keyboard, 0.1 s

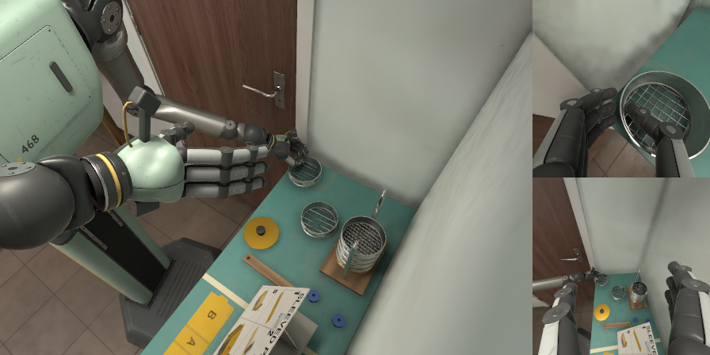R -88 340 299, 62 45 65, 76 -12 -64, 126, tips 0 -75 145, 23 74 147, 0 74 147, -23 74 147. L 71 950 769, 73 68 10, 4 10 -99, 14, tips 0 16 145, 23 -15 146, 0 -15 146, -23 -13 146. Base. Camera 988, -5 81 58, 100 6 0

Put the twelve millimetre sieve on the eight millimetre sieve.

L> f1 x7 thumb 0 -2 0 index 0 2 0 middle 0 2 0 ring 0 1 0
